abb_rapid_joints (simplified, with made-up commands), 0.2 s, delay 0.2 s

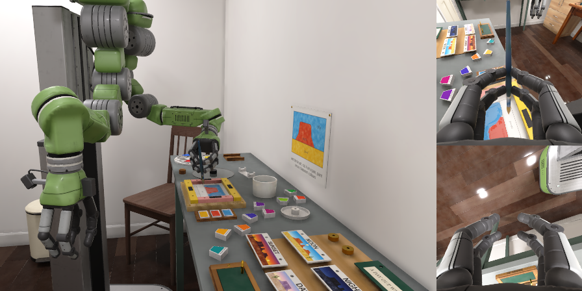R joints 85 -19 67 57 131 133 -34, 115 -596 96, 0 0 -100, 18 98 0, 30, tips 18 -23 147, 18 22 146, -18 23 147, -18 -23 147. L joints -21 -37 71 56 88 -95 34, 348 -136 129, -14 -85 -50, -99 17 0, 3, tips 19 8 146, 18 -11 146, -18 -11 146, -18 9 146. Torso joints 761. Base. Camera 381 -1184 413, 2 98 -20, 100 -2 1
T_ROB_R: MoveAbsJ [85.0,-18.7,67.0,56.7,131.0,133.0,-33.8], v10, fine, tool0;
T_ROB_R: g_MoveTo 29.6;
T_ROB_R: Set_thumb [18.5,-23.2,146.8];
T_ROB_R: Set_index [18.4,22.4,146.1];
T_ROB_R: Set_middle [-18.4,22.5,146.8];
T_ROB_R: Set_ring [-18.4,-23.0,146.9];
T_ROB_L: MoveAbsJ [-21.3,-37.4,70.7,56.4,88.3,-95.3,34.3], v10, fine, tool0;
T_ROB_L: g_MoveTo 3.3;
T_ROB_L: Set_thumb [18.6,8.0,146.0];
T_ROB_L: Set_index [18.4,-11.3,145.5];
T_ROB_L: Set_middle [-18.4,-10.6,145.8];
T_ROB_L: Set_ring [-18.4,9.1,145.7];
Set_torso [761.4];
Set_base [0.0,0.0,0.0];

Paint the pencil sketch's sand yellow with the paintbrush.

T_ROB_R: MoveAbsJ [85.0,-18.7,67.0,56.8,131.0,133.0,-33.7], v10, fine, tool0;
T_ROB_R: g_MoveTo 29.3;
T_ROB_R: Set_index [18.4,22.3,146.2];
T_ROB_R: Set_middle [-18.4,22.2,146.1];
T_ROB_R: Set_ring [-18.4,-22.6,146.2];
T_ROB_L: MoveAbsJ [-8.1,-41.8,71.4,56.7,95.0,-109.0,31.0], v300, fine, tool0;
T_ROB_L: g_MoveTo 0.0;
T_ROB_L: Set_thumb [18.4,-17.6,130.4];
T_ROB_L: Set_index [19.4,26.6,119.6];
T_ROB_L: Set_middle [-17.4,24.4,123.8];
T_ROB_L: Set_ring [-17.4,-25.9,122.7];
